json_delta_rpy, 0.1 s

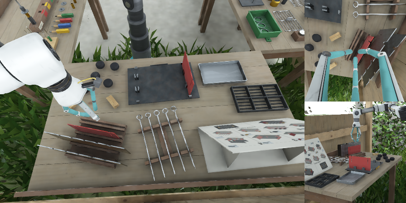R 221 -698 186, 0 1 -100, 20 -98 -1, 21, tips 0 -17 199, 15 9 199, -14 9 199. Base. Camera 530 -781 697, -23 38 -89, 89 45 -4

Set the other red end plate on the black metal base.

{"arm": {"position": {"x": -1.6, "y": -1.6, "z": -0.4}, "rotation": {"roll": 0.3, "pitch": 0.4, "yaw": 0.4}}}
